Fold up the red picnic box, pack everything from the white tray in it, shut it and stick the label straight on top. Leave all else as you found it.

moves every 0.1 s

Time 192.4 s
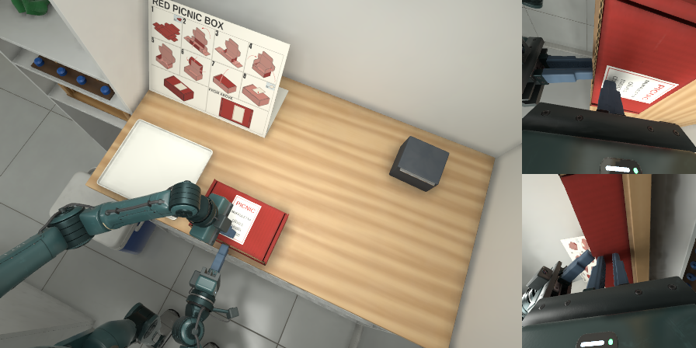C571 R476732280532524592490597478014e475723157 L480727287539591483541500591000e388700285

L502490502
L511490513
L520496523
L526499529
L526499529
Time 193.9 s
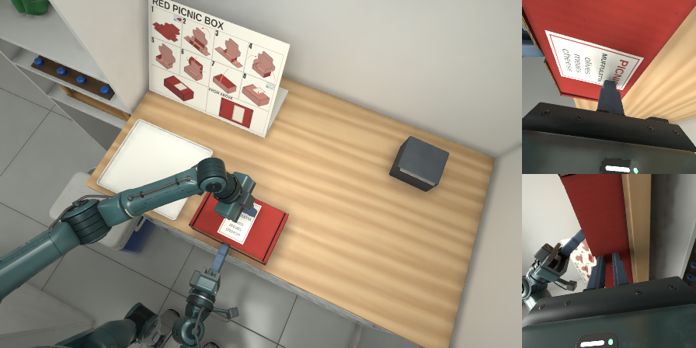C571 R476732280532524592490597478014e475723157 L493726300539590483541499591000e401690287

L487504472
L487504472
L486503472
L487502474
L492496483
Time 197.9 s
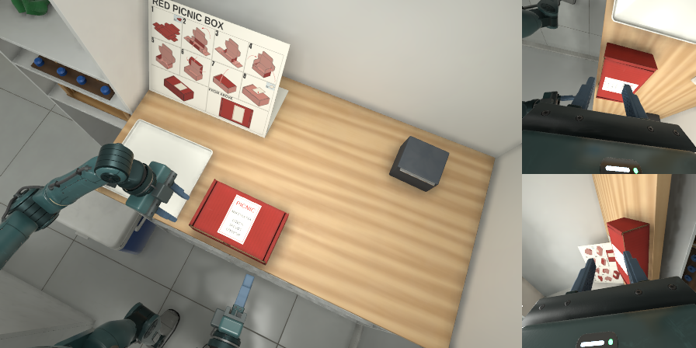C571 R493713259532524592490597478050e496709137 L450704298539591483541500591050e367695295

hold
R500500500
hold
hold
R501500500
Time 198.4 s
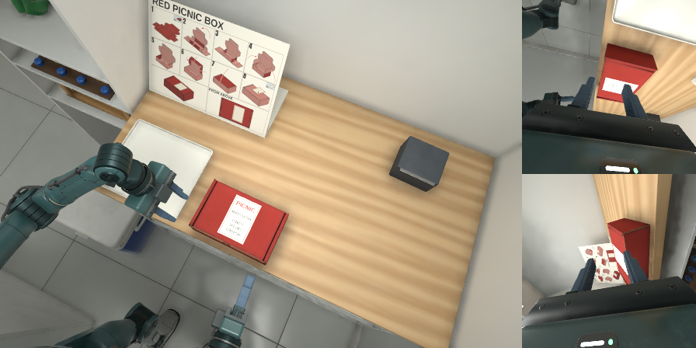C571 R493713259532524592490597478050e496709137 L449704298538591483541500591050e367695295

hold
hold
hold
hold
hold
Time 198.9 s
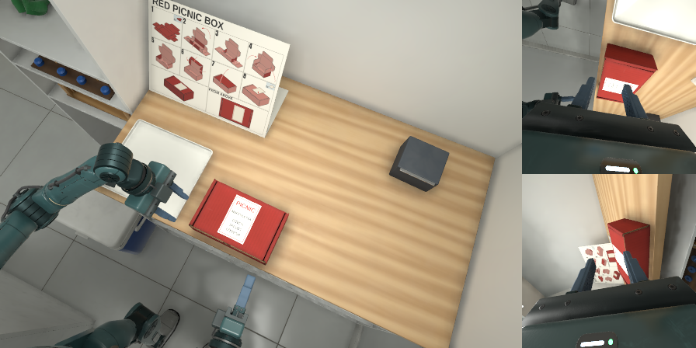C571 R494713259532524592490597478050e496708137 L449704298538591483541500591050e367695295

done
